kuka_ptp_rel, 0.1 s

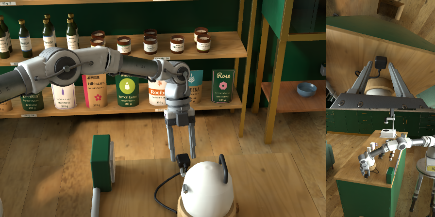R joints -35 79 -18 37 -2 73 112, 630 249 47, 6 -36 -93, 99 16 0, 48. Torso joints 428. Camera 507 -811 910, 5 83 -55, 100 -7 -1

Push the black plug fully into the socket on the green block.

PTP_REL {A1 0.15, A2 0.31, A3 0.01, A4 -0.01, A5 0.01, A6 -0.33, A7 -0.04}
